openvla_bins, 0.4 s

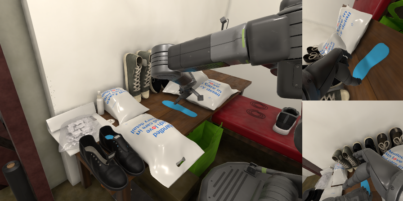R 198 -265 962, -80 57 -18, -49 -44 75, 96, tips 15 -12 123, 21 106 124, 4 106 125, -13 107 122, -28 104 102. L 169 -3 1049, -40 59 71, -69 32 -65, 54, tips 15 0 124, 15 -93 125, 6 -43 74, -10 -40 66, -22 -39 60. Camera 558, 5 -87 -49

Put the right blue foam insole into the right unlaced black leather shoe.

128 128 128 128 128 128 255 128 128 128 128 128 128 128 128 128 128 128 128 128 128 128 116 146 150 127 129 127 142 128 128 128 128 128 128 128 128 128 128 128 128 128 128 128
